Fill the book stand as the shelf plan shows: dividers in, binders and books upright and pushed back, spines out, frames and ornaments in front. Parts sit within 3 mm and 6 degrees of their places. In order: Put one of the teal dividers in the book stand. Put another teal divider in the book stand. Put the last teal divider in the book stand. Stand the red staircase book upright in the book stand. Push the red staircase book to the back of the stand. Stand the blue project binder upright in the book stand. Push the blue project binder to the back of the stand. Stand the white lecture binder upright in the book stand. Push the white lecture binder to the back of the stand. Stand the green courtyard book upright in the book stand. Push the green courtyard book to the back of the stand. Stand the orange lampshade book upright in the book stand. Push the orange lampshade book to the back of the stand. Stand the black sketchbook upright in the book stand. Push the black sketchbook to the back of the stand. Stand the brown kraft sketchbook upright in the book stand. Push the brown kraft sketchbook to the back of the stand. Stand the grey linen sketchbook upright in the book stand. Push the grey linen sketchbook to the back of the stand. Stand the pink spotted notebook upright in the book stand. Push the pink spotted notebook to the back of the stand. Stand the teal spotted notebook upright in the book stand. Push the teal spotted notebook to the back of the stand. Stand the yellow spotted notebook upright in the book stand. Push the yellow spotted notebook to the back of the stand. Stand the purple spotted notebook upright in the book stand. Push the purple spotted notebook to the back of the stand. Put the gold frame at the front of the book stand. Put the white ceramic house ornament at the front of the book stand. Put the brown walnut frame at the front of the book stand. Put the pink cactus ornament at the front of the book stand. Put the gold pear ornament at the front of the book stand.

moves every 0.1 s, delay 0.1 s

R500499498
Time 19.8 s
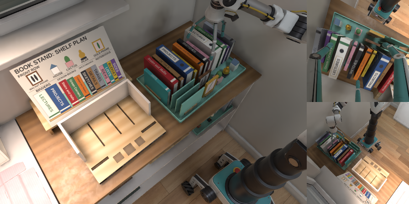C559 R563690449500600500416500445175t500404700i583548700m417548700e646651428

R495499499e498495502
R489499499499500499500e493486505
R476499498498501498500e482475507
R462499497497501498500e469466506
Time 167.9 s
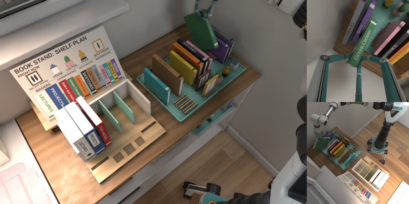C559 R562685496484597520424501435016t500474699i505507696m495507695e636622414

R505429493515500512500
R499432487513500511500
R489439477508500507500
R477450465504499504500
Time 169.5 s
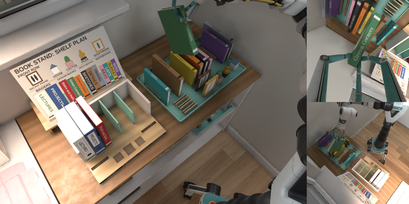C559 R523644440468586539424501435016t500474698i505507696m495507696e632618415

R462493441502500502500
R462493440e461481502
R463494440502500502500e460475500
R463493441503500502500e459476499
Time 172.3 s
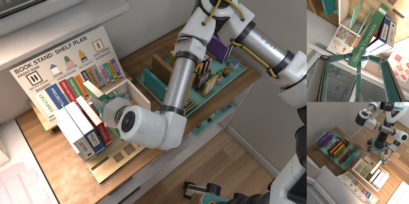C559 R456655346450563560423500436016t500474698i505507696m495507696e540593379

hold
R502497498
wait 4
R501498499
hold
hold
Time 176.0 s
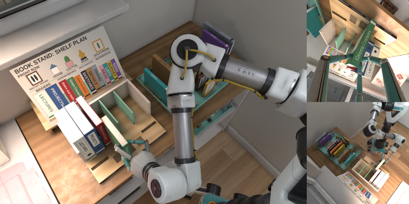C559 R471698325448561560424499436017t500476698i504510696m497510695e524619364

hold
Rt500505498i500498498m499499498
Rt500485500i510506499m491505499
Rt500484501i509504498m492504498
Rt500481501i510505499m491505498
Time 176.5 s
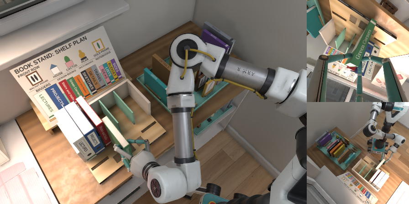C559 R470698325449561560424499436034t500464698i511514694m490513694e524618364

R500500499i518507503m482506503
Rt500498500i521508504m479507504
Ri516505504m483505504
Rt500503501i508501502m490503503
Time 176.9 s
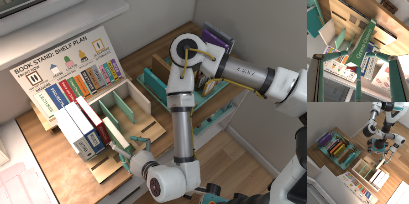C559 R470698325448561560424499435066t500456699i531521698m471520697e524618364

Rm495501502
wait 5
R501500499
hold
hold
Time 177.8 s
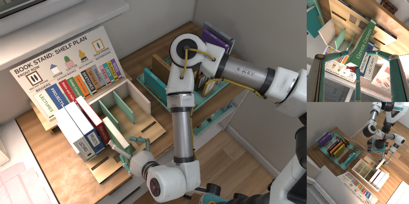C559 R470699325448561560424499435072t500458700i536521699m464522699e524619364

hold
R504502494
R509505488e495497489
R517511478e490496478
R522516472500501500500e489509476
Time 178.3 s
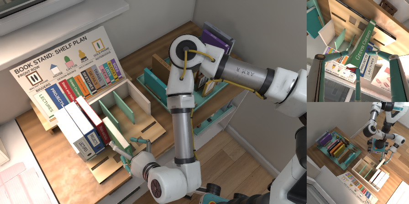C559 R471700324449561560424499435072t500458700i536521699m464522699e524619363

R524522470498503502500e490526477
R522527475496505504500
R516530483493509508500
R511532492491512511500
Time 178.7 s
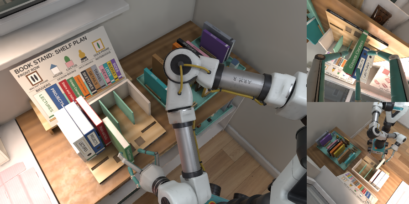C559 R479707315449562560422496438072t500458700i536521699m464522699e520625354

R507533497489514513500
R505533499489514513500
R504532499489513513500
R503530500490513512500e507528501
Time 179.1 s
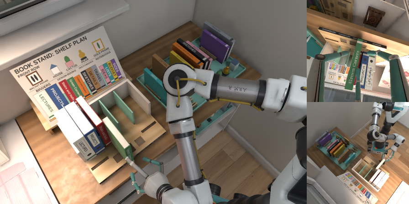C559 R482718313450562560415478452072t500458700i536521699m464522699e521638353

R502524501491510510500
R499518504493508508500
R494510510
R488504517
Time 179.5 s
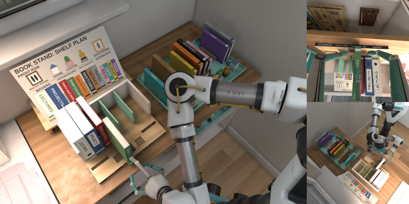C559 R482728314450562560413463467072t500458700i536521699m464522699e523646353

R482500523
R477499528m495502502e505486520
R475499532m492503503e505485520
R475499532m491504502e506485521
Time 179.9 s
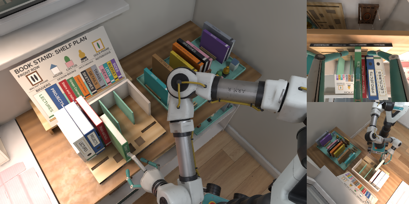C559 R477729320450562560414461469067t500458700i536521699m469519698e525645358

R475499532e507487520
R476498530m492505501e507487519
R479498526m493504501
R483499520m493504501
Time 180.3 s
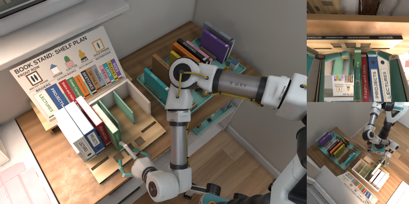C559 R469729331450562560414461469071t500458700i536521699m464520699e527641364

R489499512
R495499506m493504501
hold
hold
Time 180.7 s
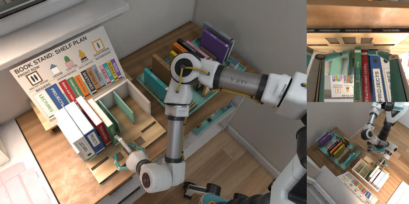C559 R464729336450562560414461469072t500458700i536521699m462521700e528639367

hold
Rm496503501
hold
hold
Rm496503500
hold
Rm497503500
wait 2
R495499504
R491499509
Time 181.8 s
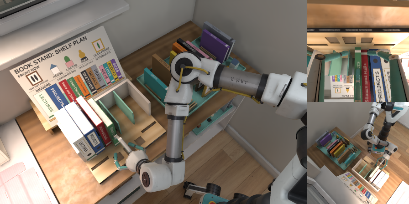C559 R464729337450562560414461469072t500458700i536521699m463521699e528639367

R489499513
R489499514m496503501
R491499512
R493499509
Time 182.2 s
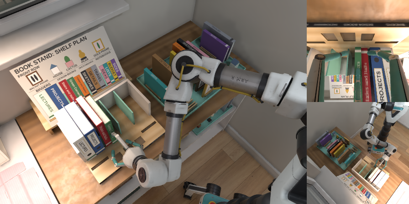C559 R461729340450562560414461469071t500458700i536521699m465521699e529638369

R495499505m494503501
hold
hold
Rm494503501
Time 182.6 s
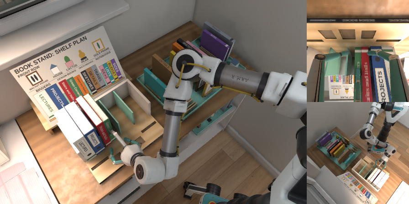C559 R459729342450562560414461469071t500458700i536521699m464521699e529638370

hold
hold
Rm493503501
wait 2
R505498495t500506500i496497501m504498501
R510495491t500511500i491494501m510494500e498497498
R518485491499499499500t500512499i490494500m511494499e501489505
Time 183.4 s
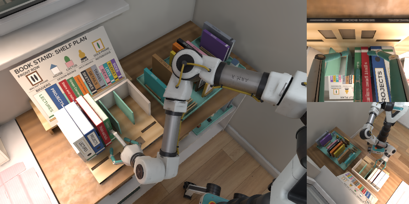C559 R460729342450562560414461469066t500462700i534520700m464520700e529638370

R524472497498498498500t500506500i495497500m505497499
R530464513497497496500t500501500i498499500m502499500
R533461529495496494500t500507499i490495498m510494498
R534464542495495493500t500501500i498499500m502499500e546461558
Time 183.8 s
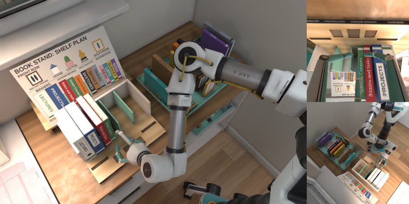C559 R467722341450564558413462467049t500470700i527515700m472516699e532632375

R534467548494494492500t500504499i495497499m505497499e559472561
R533471551494494492500t500497501i504502501m497502501e570482561
R531473553494494492500e576486556
R530476555495493492500e582492550
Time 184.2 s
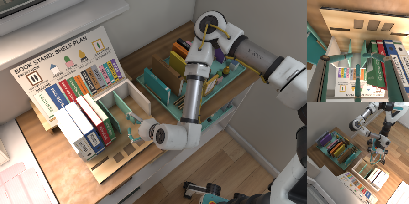C559 R478711357452573549413467464038t500474699i521512699m478513699e550622396

R528476556495493492500e584493542
R528478558495493492500e584493534
R526479558495494492500e582489525
R526481559495494491500
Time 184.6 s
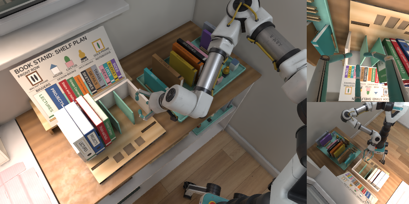C559 R488704376456580541413473459044t500471700i525514700m476514699e578619411

R525483559495493491500
R525485560495493491500
R525486561495493492500
R525488561495494491500
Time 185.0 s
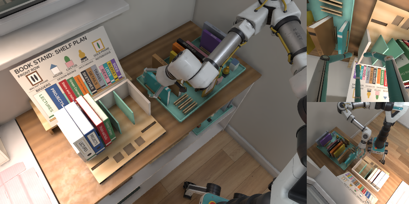C559 R497699397462587532414480453044t500471700i525514700m475514699e603617417

R525490561496494491500
R525492560496494491500
R526494560496493491500
R527496560496494491500
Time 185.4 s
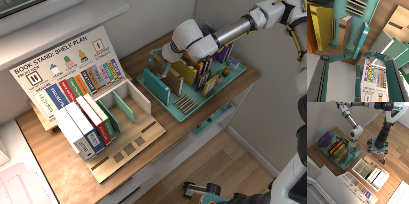C559 R506696418469592524416485448044t500471700i525514700m475514699e618618417

R527498560497494491500
R528500559497494491500
R529502558497494491500
R530505557497494491500
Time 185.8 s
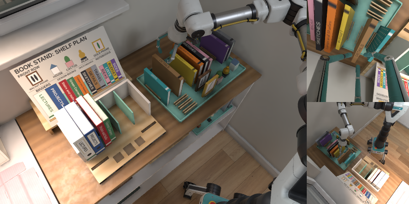C559 R516696439478596517419492442044t500471700i525514700m475514699e623619416

R529507554498495491500
R524509545498496493500
R519511535499497494500
R513511523500498496500
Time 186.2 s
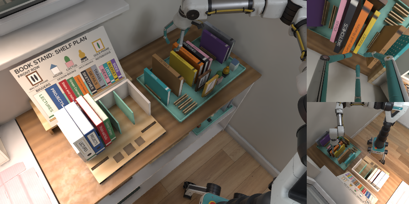C559 R527699460487598512423497437044t500471700i525514700m475514699e621619416

R509510514
R505508507
R504505503500500499500
R502503500
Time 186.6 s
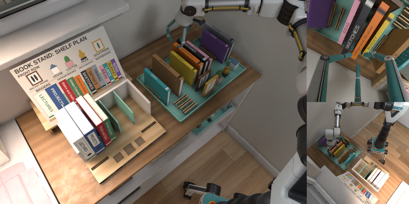C559 R529703465490599511424499436044t500471700i525514700m475514699e620619417

Re496491500
hold
hold
hold
R501498499
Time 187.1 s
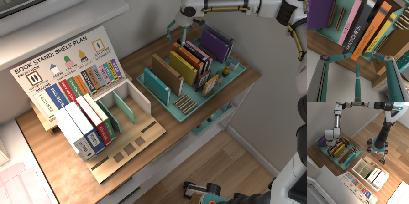C559 R530704466490599511424500435044t500471700i525514700m475514699e620619417

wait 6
R501498498
hold
hold
R500504498501499500500
R500510498502499499500
R500517498
R500520498
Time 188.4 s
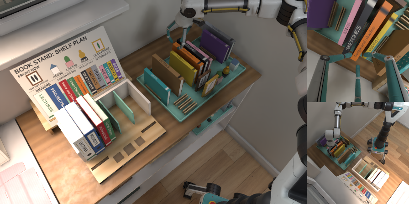C559 R530705465491599512424501435044t500471700i525514700m475514699e619620417

R501521498
R500518498
R500511498
hold
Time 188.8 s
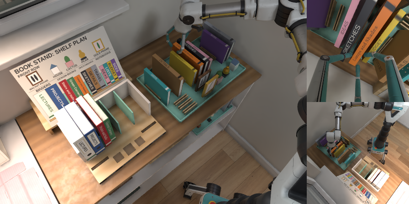C559 R530713465491599513424502435044t500472700i525514700m475514699e618621417

hold
hold
Rt500503500i497499500m502499500
Rt500509500i492496500m507496500
Rt500501500i498499500m502499500
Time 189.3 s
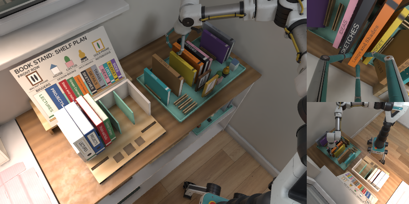C559 R530714465491599513424502435043t500472700i524514700m476514699e618621417

Rt500507497i491495497m509495497
Rt500520492i476486489m524486490
Rt500532487i462478481m537478481
Rt500533486i470477483m530478483
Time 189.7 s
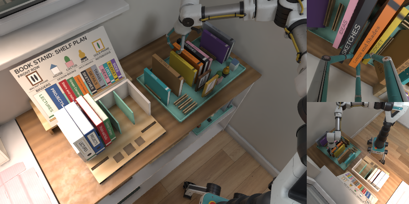C559 R530714466491599513424502435024t500478698i512511697m487511697e618621417

R501497498t500539484i480475487m521476487
Rt500537486i481474488m520475488
Rt500536487i482473488m519474488
Rt500536486m519473487
Ri483473488m518473487
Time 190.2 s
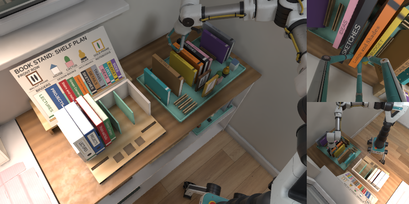C559 R530714466491599513424502435015t500477698i504509695m495509695e618621417

Ri484473488m517473487
Rt500538485i485472488m516473487
R501497498
R501491499i487472489m515473488
R501483499i488471489m514472489
R501471498501500501500
R501462498502500502500i489471489m512472489
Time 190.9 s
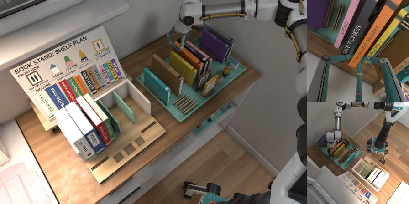C559 R530712466491599512424501435015t500477698i505508695m495508695e618621417

R501455498
R501452498502500502500t500539484i490470489m510471489
R501446497504500503500i491470489m509471490
R502442496507500505500
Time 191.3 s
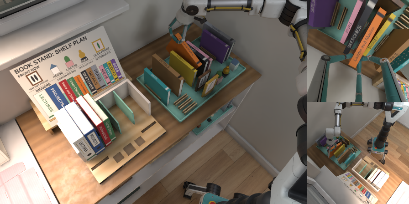C559 R530698466488598515424501435015t500476699i505507696m496507695e622620416

R504435495510500508500m506471491
R505432495512500509500
R505430494513500510500
R502430493513500510500
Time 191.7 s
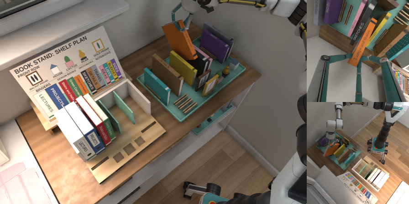C559 R530676466479594526424501435015t500475699i506507696m496507695e631620415

R497433486510500509500
R490439477507500506500
R481454462504500504500
R473469450503500502500
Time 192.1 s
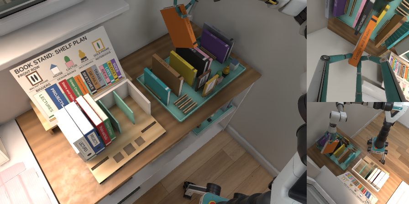C559 R528655461470588537424501435015t500475699i506506696m497507695e635620414

R468483442t500541483m504472491e479488504
R466490440502500501500
R465495439
R466498438502500501500e471487503
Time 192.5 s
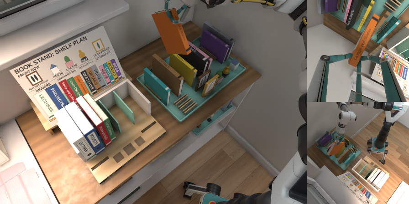C559 R517649443468586539424501435015t500475699i506506696m496507695e628616415

R466499438502500502500e469485502
R466499438e466483501
R467499439502500502500e463484500
R467500438502500502500e458484498
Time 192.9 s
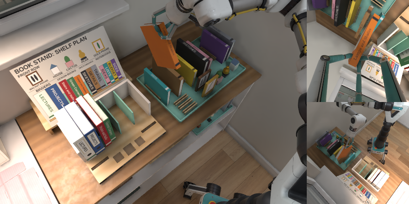C559 R504650422467585541423501436015t500475699i506506696m496507695e616610416

R467501438502500503500e456486496
R466500438503500503500e451485493
R466500438504500504500e448487490
R466500438505500504500t500542483m503472492e445486486
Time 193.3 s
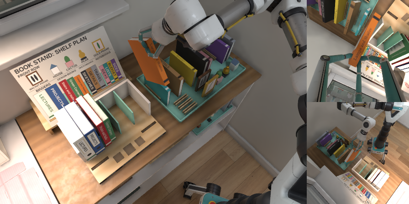C559 R492650402464583544423501436015t500475699i506506696m496506695e599604415

R467500438505500505500e444487482
R467499438506500506500e442488478
R467499438507500507500e441490474
R466500438508500507500e440492470
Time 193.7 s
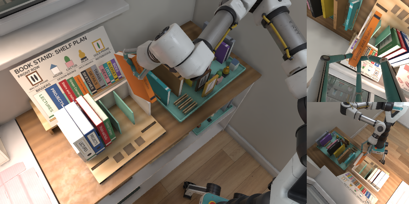C559 R480651381460577549423500436015t500475699i506506696m496507695e578599408

R466502439509499507500e440495465
R468503441509499508500e444495462
R473505449508499507500
R478507458507500506500
